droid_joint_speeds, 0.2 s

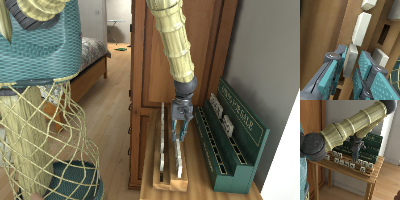R joints 121 43 15 110 101 35 -34, 638 -389 108, -1 0 -100, -98 18 1, 22. Torso joints 771. Base. Camera 406 -1099 581, 13 91 -40, 99 -12 6

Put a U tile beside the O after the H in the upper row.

[-0.04, -0.01, 0.01, -0.03, 0.00, -0.01, -0.01, 0.81, 0.000, 0.000, 0.000, 0.00]
